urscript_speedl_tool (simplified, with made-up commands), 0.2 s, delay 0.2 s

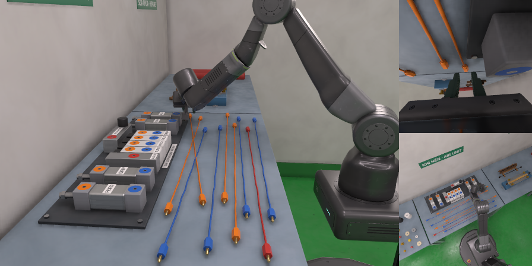R -41 353 1228, 1 64 77, -100 0 1, 24. Base. Camera 1194, 0 34 94, 100 1 0

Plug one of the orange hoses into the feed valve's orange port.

speedl(in_tool([0.012, -0.001, 0.049, 0.00, 0.00, 0.00]), a=5)
rq_move(200)
set_base([0.000, 0.000, 0.00])
